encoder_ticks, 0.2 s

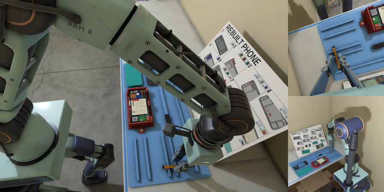R joints 3 33 -13 96 5 63 -14, 477 -106 43, -21 1 -98, 5 100 0, 19. Torso joints 306. Camera 369 -263 578, 4 63 -78, 99 -11 -3
2081,2428,1905,3143,2107,2765,1885,19,306

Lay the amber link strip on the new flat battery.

2081,2437,1906,3139,2108,2760,1885,19,306
